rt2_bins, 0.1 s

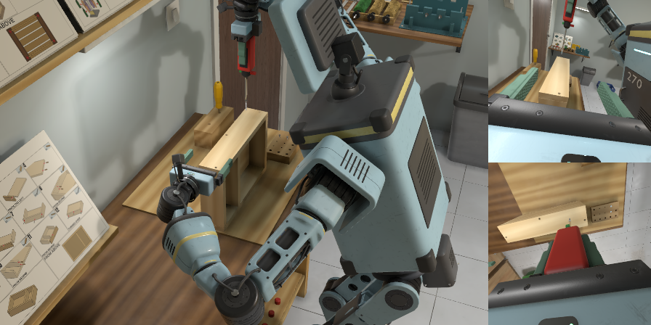R 438 -179 448, 1 0 -100, -1 -100 0, 42. L 407 159 307, -1 -100 0, -100 1 0, 105. Base. Camera -193 1407 1281, 30 -76 -58, -93 -37 0

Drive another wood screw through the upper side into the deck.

0 131 146 126 128 128 128 181 128 128 128 128 128 128 12 128 128 128
